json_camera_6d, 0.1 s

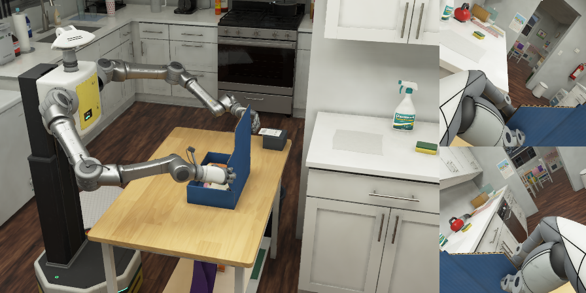R 40 100 2074, 47 -1 88, 86 23 -45, 0, tips 17 40 135, 25 54 136, 6 57 135, -11 57 132. L 152 -88 2449, 1 75 -66, -100 1 -1, 0, tips 17 -39 134, 25 -55 135, 7 -55 135, -12 -56 132. Base. Camera 1245, 0 -89 -45
{"right": {"position": [0.040, 0.100, 2.074], "rotation": [0.198, -0.973, -0.116, 0.862, 0.229, -0.452], "gripper": 0.000, "thumb": [0.017, 0.040, 0.135], "index": [0.025, 0.054, 0.136], "middle": [0.006, 0.057, 0.135], "ring": [-0.011, 0.057, 0.132]}, "left": {"position": [0.152, -0.088, 2.449], "rotation": [-0.002, -0.658, -0.753, -1.000, 0.013, -0.008], "gripper": 0.000, "thumb": [0.017, -0.039, 0.134], "index": [0.025, -0.055, 0.135], "middle": [0.007, -0.055, 0.135], "ring": [-0.012, -0.056, 0.132]}, "base": [0.000, 0.000, 0.000]}

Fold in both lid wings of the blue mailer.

{"right": {"position": [0.033, 0.097, 2.082], "rotation": [0.223, -0.964, -0.146, 0.804, 0.267, -0.531], "gripper": 0.001, "thumb": [0.018, 0.051, 0.131], "index": [0.025, 0.055, 0.135], "middle": [0.006, 0.055, 0.134], "ring": [-0.011, 0.053, 0.130]}, "left": {"position": [0.143, -0.086, 2.446], "rotation": [0.041, -0.659, -0.751, -0.994, 0.052, -0.099], "gripper": 0.000, "thumb": [0.017, -0.047, 0.131], "index": [0.024, -0.053, 0.134], "middle": [0.006, -0.053, 0.134], "ring": [-0.011, -0.051, 0.130]}, "base": [0.000, 0.000, 0.000]}
